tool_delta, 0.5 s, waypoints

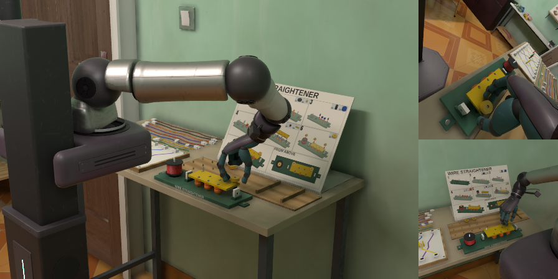R 76 578 1483, 1 100 0, -91 1 41, 38, tips 15 20 124, 24 73 125, 6 74 126, -10 40 66, -21 39 60. Base. Camera 632, 0 30 95, 100 0 0

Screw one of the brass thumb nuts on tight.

R499501500499500353499t500500500i500500500m500500500r500500500l500500500 B500500500
